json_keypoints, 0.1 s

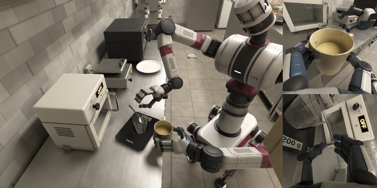R 660 -256 112, 97 -17 -18, 12 -29 95, 22, tips 0 -21 145, 23 19 147, 0 19 147, -23 19 147. L 697 -37 87, 12 -96 -24, -99 -12 0, 76, tips 0 49 145, 23 -43 146, 0 -44 146, -23 -45 148. Camera 1036 310 718, -44 -64 -63, -79 60 -6
{"right": {"points": [543.8, -236.2, 132.8, 657.6, -250.1, 91.7, 662.7, -262.4, 131.6], "thumb": [0.0, -20.8, 144.9], "index": [23.0, 18.7, 146.7], "middle": [0.0, 18.9, 146.9], "ring": [-23.0, 19.1, 146.8]}, "left": {"points": [683.3, 78.6, 115.8, 649.8, -42.7, 86.4, 744.8, -31.2, 86.7], "thumb": [0.0, 49.1, 144.8], "index": [23.0, -43.4, 146.4], "middle": [0.0, -44.2, 146.3], "ring": [-23.0, -44.9, 147.5]}}

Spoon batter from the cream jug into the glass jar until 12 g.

{"right": {"points": [547.2, -239.2, 115.0, 665.4, -253.2, 89.0, 666.6, -257.8, 130.9], "thumb": [0.0, -20.8, 145.0], "index": [23.0, 19.0, 146.8], "middle": [0.0, 19.2, 147.0], "ring": [-23.0, 19.3, 146.9]}, "left": {"points": [683.1, 78.7, 116.8, 656.9, -41.6, 87.3, 737.1, -32.1, 87.6], "thumb": [0.0, 20.4, 140.9], "index": [23.0, -27.6, 144.6], "middle": [0.0, -28.1, 144.9], "ring": [-23.0, -28.9, 146.7]}}
